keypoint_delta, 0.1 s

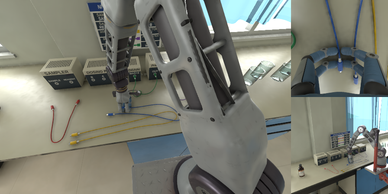R -112 541 382, 5 99 -9, -3 -9 -100, 6, tips 18 -11 131, 18 11 131, -18 14 131, -18 -13 129. Base. Head -9 49. Camera 538, 0 75 66, 100 0 0

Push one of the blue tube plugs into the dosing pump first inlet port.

R500503499501499494502500506t500503500i500495500m500500501r500498501 B500500500
